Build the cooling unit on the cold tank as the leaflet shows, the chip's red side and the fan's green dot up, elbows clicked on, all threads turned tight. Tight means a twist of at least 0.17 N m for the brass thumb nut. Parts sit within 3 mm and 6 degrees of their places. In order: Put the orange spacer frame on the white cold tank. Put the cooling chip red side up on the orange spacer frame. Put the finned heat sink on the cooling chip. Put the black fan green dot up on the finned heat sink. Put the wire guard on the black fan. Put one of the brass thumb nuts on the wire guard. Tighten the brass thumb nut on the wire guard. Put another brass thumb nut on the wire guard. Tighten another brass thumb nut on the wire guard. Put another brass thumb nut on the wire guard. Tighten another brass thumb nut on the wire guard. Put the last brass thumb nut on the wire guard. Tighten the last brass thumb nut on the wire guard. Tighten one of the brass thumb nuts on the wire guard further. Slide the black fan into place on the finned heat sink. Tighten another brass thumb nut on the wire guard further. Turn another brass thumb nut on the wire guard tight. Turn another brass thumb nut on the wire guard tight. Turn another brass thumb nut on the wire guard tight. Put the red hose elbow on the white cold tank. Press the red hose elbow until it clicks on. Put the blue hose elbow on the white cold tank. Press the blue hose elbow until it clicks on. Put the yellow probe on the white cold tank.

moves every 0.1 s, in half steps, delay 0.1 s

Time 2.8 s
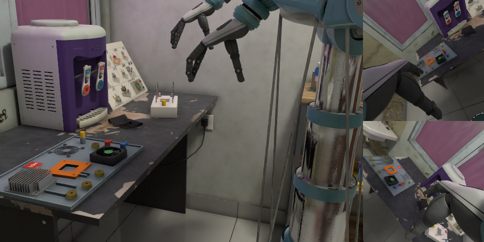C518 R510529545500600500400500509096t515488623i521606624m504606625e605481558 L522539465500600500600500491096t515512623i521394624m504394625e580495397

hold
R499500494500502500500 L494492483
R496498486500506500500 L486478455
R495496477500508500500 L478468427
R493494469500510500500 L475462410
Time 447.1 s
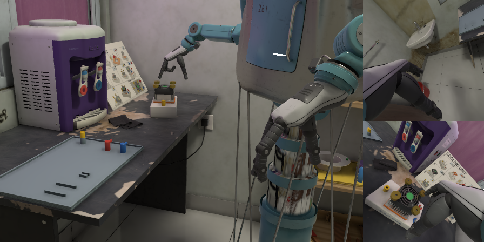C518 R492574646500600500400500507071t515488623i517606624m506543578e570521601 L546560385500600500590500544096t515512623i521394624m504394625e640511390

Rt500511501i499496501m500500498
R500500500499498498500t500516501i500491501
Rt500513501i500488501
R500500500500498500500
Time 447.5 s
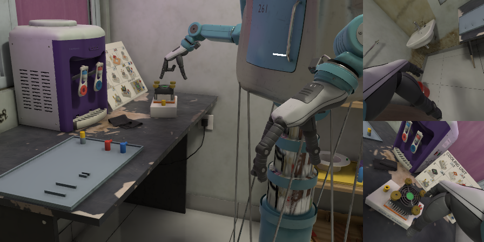C518 R492574646500600500400500507060t515495624i515598626m506544574e570521602 L546560385500600500590500544096t515512623i521394624m504394625e640511390

Ri500497498
R500500500500498500500t500501498i500496499
Rt500506499i500492499
R500500500500498500500t500509500i500489500
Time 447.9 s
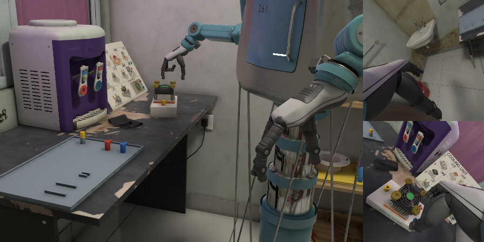C518 R492574646500600500400500506047t515504625i515589626m506543574e569521602 L546560385500600500590500544096t515512623i521394624m504394625e640511390

Rt500510500i500489500
R500500500500498500500t500510500i500489500
Rt500509500i500495500
R500500500500498500500t500500499
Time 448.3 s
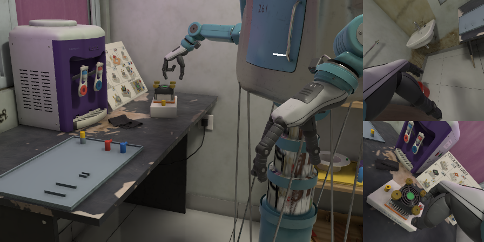C518 R492574646500600500400500504030t515514625i515576626m506543574e569521602 L546560385500600500590500544096t515512623i521394624m504394625e640511390

Rt501507499i501489498m500500499
R500500500500498500500t500501500i500497500m500501500
Rt500504500m500501500
R500500500500498500500t500507499i500495499m500500499
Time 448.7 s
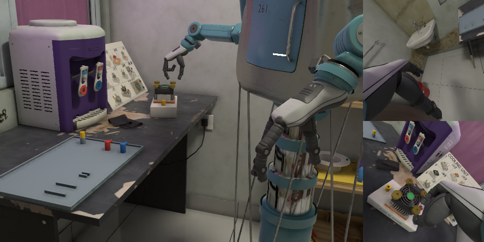C518 R492574646500600499400500503020t515520624i516568625m506543574e569521602 L546560385500600500590500544096t515512623i521394624m504394625e640511390

Rt500502500i500502500m500500501
R500500500500498500500
Rm500500501
Ri499502500
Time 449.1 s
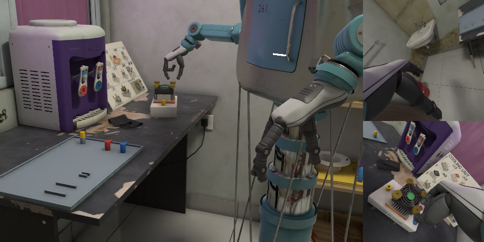C518 R492574646500600500400500502018t515523624i516570625m506544574e569520603 L546560385500600500590500544096t515512623i521394624m504394625e640511390

R500500500500498500500
hold
hold
R501506502500498500500
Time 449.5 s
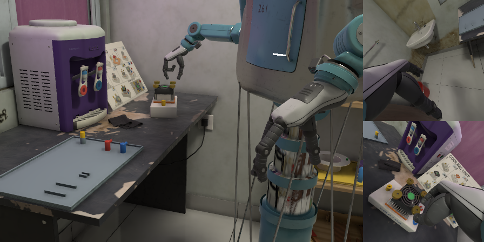C518 R492574646500600500400500500020t515523624i515571625m506544574e569520603 L546560385500600500590500544096t515512623i521394624m504394625e640511390

R499510503501498502500
R498514501
R500516500
R502516499
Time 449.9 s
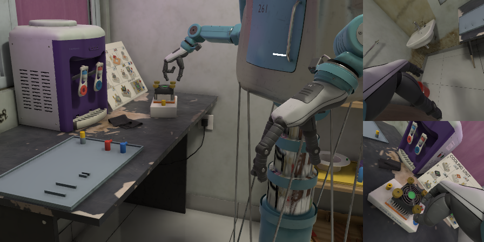C518 R491577647499600500400499500020t515523624i515571625m506544574e568521602 L546560385500600500590500544096t515512623i521394624m504394625e640511390

R500514500
R500510500
R500506500
R500504500
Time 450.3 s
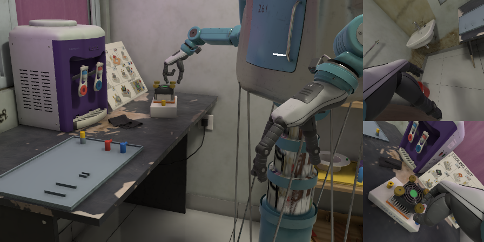C518 R492579647500600500400500500020t515523624i515571625m506544574e567522602 L545560386500600500590500544096t515512623i521394624m504394625e641511390

hold
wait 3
Rt500506500i500495500
Rt500511500i500490500
Ri501489500
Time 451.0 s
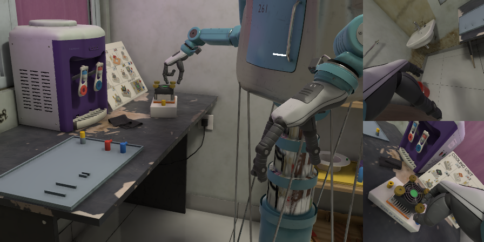C518 R492580647500600500400500500019t515523624i515571625m506544574e567522602 L546560385500600500590500544096t515512623i521394624m504394625e640511390

Rt500509498i501492498m500500499
Rt502520493i503482493m500500497
Rt504533485i506470485
R500500500500502500500t504535483i506468484m500500497
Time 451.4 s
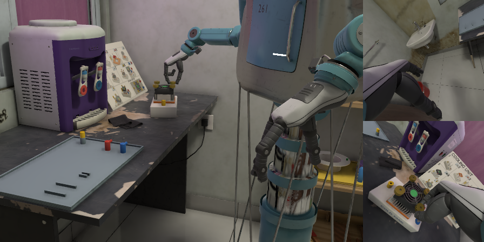C518 R492580647500600500400500500009t515530624i515564625m506544573e567522602 L546560385500600500590500544096t515512623i521394624m504394625e640511390

Rt504536483i506467484m500500497
Rm500500497
R500498500500502500500m500500497
R499498498500510500500m500500497
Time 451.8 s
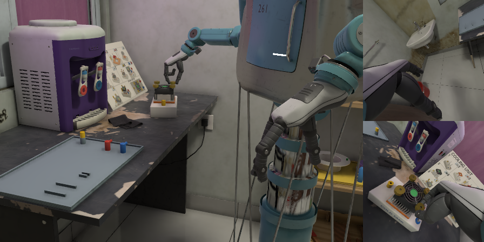C518 R492580647500600500400500501007t515531624i516563625m506544570e567522602 L546560386500600500590500544096t515512623i521394624m504394625e640511390

R499500498500518500500
R499500498500522500500i505466483m500500497
R499498498500522500500
R498498501500514500500t507535483m500500497
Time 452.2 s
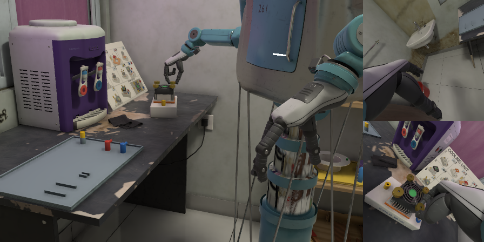C518 R492580647500600500401500512007t513531624i517563625m506544566e569523600 L546560385500600500590500544096t515512623i521394624m504394625e640511390

R498500501
hold
Rt509536483m500501499
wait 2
Rt512494500i499502499
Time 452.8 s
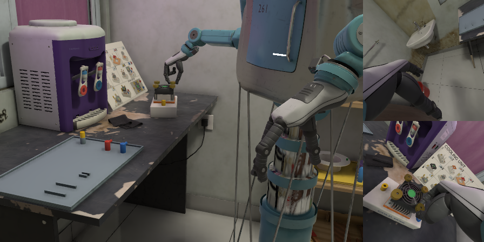C518 R492580646500600500402500518008t513531624i517563625m506545563e570524599 L546560385500600500590500544096t515512623i521394624m504394625e640511390

Rt513480499i498509499
Rt514481499
Rt511485498i498510499
Rt503499501i502504501
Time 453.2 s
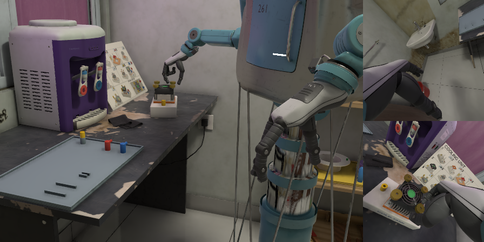C518 R491580647500600500402500518028t526515623i515570624m506545563e569524599 L545560385500600500590500544096t515512623i521394624m504394625e640511390

Rt498506501i504500501
Rt495508502i505498502
Rt497506501i504498501
hold
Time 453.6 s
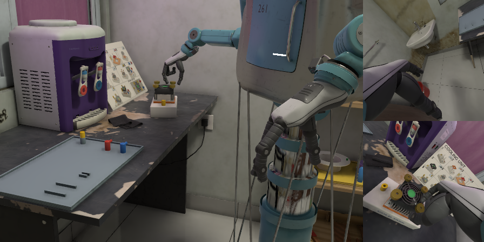C518 R492580647500600500402500518025t525519624i519572625m506545563e570524599 L546560385500600500590500544096t515512623i521394624m504394625e640511390

hold
hold
hold
R502500503500514500500
R503500508500526500500
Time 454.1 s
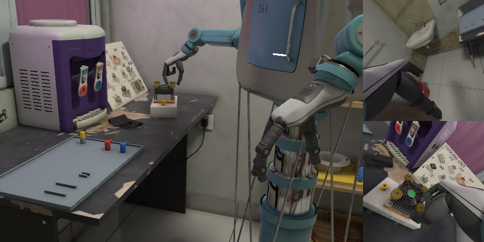C518 R492580647500600500402500519023t525520625i521571625m506545563e570524599 L546560385500600500590500544096t515512623i521394624m504394625e640511390

R502500511500530500500
R504500510500528500500
R503500505500518500500
hold
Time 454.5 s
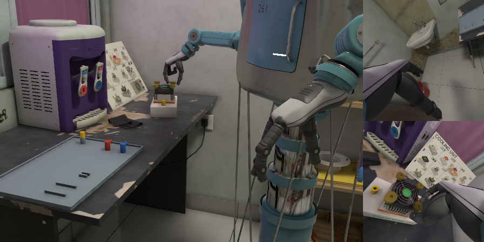C518 R492580649500600500408500539023t525520625i521571625m506545563e570526596 L545560385500600500590500544096t515512623i521394624m504394625e641511390

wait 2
Rt502507500i500497500
hold
Rt502506500
hold
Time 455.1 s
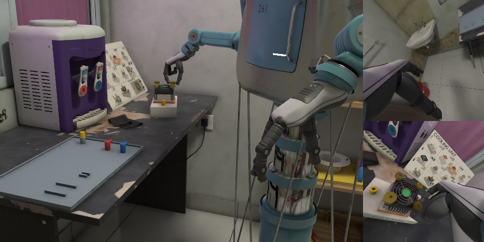C518 R493580649500600500408500540017t526525625i521569625m506545563e570526596 L546560385500600500590500544096t515512623i521394624m504394625e640511390

hold
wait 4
Rt500511500i501491501
hold
Rt499515499i500490500
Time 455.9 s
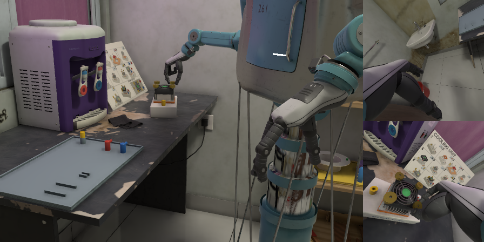C518 R493580649500600500408500540011t527529626i521565626m506545563e570526596 L546560385500600500590500544096t515512623i521394624m504394625e640511390

Rt498522496i499488498
R498502501t498528492i499484496
Rt499529491
Rt501525492
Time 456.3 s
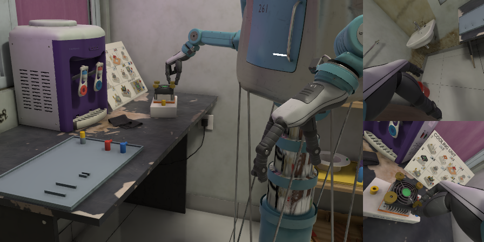C518 R493579648500600500408500540008t527532627i522565628m506545563e571526596 L546560385500600500590500544096t515512623i521394624m504394625e640511390

Rt501523493
Rt501520493
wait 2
Rt500517494i499488496
Rt499521492i499487496
Rt500525491
Rt502530488
Rt502533486
Ri499486496
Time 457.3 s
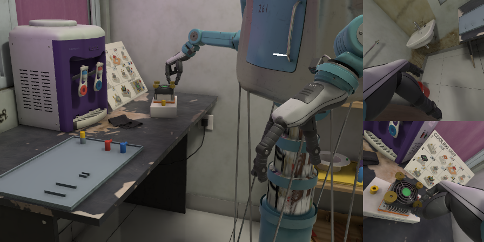C518 R493580649500600500408500540008t528532626i522565628m506545563e571526596 L546560385500600500590500544096t515512623i521394624m504394625e640511390

Rt501531487
hold
hold
R494500501500510500500t506530487
R496500500500516500500t508530487
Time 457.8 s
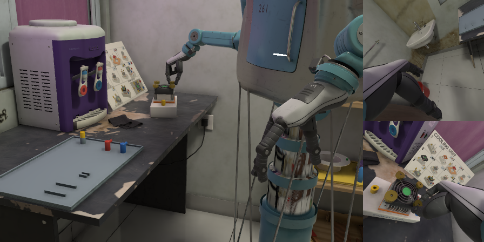C518 R493580649500600500408500539007t529534625i523566628m506545563e571526596 L546560385500600500590500544096t515512623i521394624m504394625e640511390

R496500500501512502500t510529486
R496502500t509528487
hold
Rt494508498i499491498
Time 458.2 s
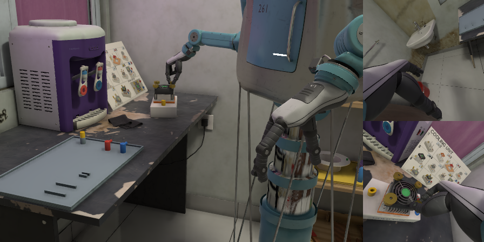C518 R493580648499600500411499546000t541547619i522564627m506545563e571528594 L546560385500600500590500544096t515512623i521394624m504394625e641511390

Rt494506498i499493498
Rt494504498i498485493
Rt495505497i498483492
hold
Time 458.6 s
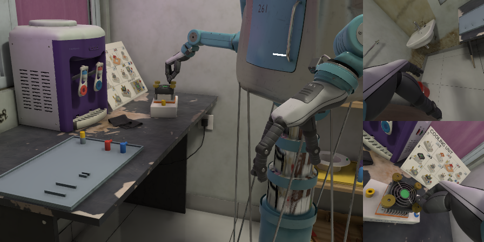C518 R492580649499600501411499546000t535561614i522559626m506545563e570528594 L545560386500600500590500544096t515512623i521394624m504394625e640511390

hold
Ri500489495
hold
hold
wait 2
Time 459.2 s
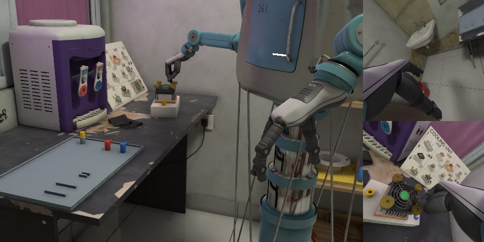C518 R492580649499600501411499546000t534561613i521554624m506545563e570528594 L545560386500600500590500544096t515512623i521394624m504394625e640511390

R501498497
R499494498
R501486497
R502480499499500498500
R503480498
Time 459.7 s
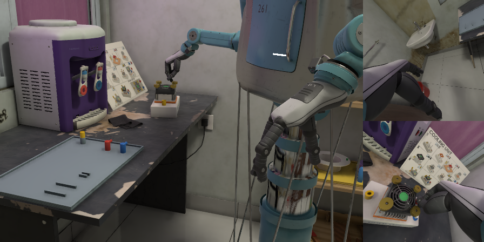C518 R492578649499600501411499546000t534560614i521551622m506545563e570527594 L545560386500600500590500544096t515512623i521394624m504394625e640511390

R500480500
R500484500i499493497
R500488500
hold
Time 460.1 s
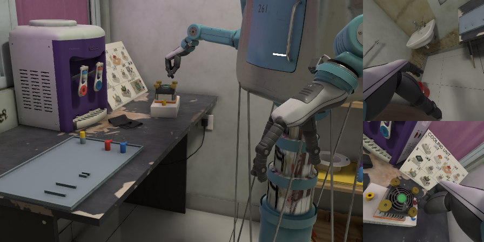C518 R492574649500600500411500546000t534560614i520549621m506545563e571526596 L545560385500600500590500544096t515512623i521394624m504394625e640511390

Rt499504498
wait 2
Rt500502498i500498499
Rt496488507i501510504m500496511
Rt493464514i502531508m499506540
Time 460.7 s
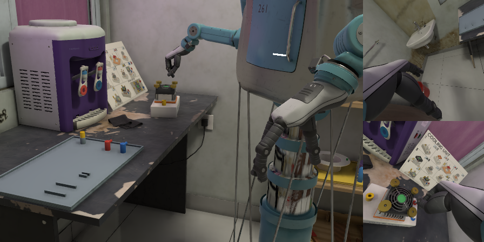C518 R492574649500600500411500546000t534560613i520547621m506545563e571526596 L546560385500600500590500544096t515512623i521394624m504394625e640511390

Rt487448513i504550505m499540559
Rt486447506i503546500m500557550
Rt489463499i502523498m501556524
Rt492473495i501513496
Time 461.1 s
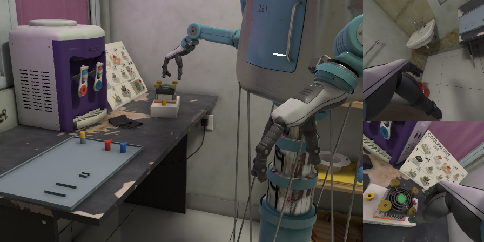C518 R492574649500600500411500546067t521508627i523597627m506584625e571526596 L546560385500600500590500544096t515512623i521394624m504394625e640511390

Rm501515499
Rt498491498
Rm500503500
hold
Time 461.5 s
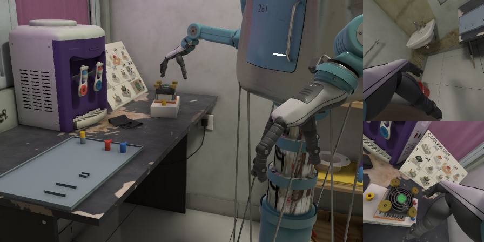C518 R492574649500600500411500546096t515488623i524601626m507606625e571526596 L546560385500600500590500544096t515512623i521394624m504394625e640511390

hold
hold
R500500500500496500500t500509501i500498500m500495500
R500500500500492500500t500515501i500492500m500489500
R502502499500490500500t500515501i500492499m500488500
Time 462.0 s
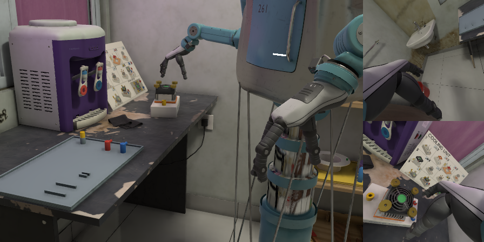C518 R492574649500600500411500545094t515492624i523599627m506604625e571526596 L546560385500600500590500544096t515512623i521394624m504394625e640511390

R501502497500490500500t500512500m500488500
R501500497500490500500t500512500i500494499m500488500
R502500499500490500500t500513500i500489500m500488500
R502502499500490500500t500513500i500488500m500488500
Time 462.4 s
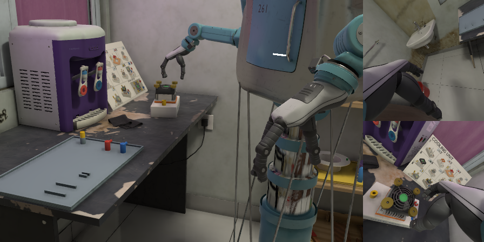C518 R493574648500600500407500538065t515509624i523590625m506588625e572525597 L546560385500600500590500544096t515512623i521394624m504394625e641511390

R502502499500490500500t500511500i500489500m500488500
R501500497498488501500t500509500i500488500m500488500
R501500497500488500500t500501500i500498500m500499500
R502500499500490500500t501512497i500493499m500494498
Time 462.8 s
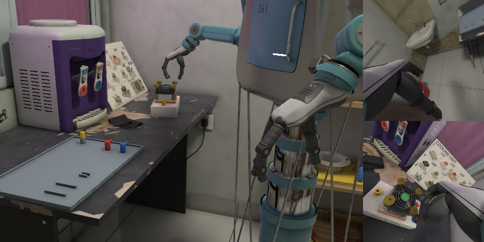C518 R493574648500600500405500530038t515522624i523575626m506574625e572523598 L546560385500600500590500544096t515512623i521394624m504394625e640511390

R502502499500490500500t500501500i500496500m500496500
R502502499500490500500t500507498i500494499m500494499
R502502499500490500500t501517496i499489498m500490498
R501500497500490500500t500499500i500499500m501500500
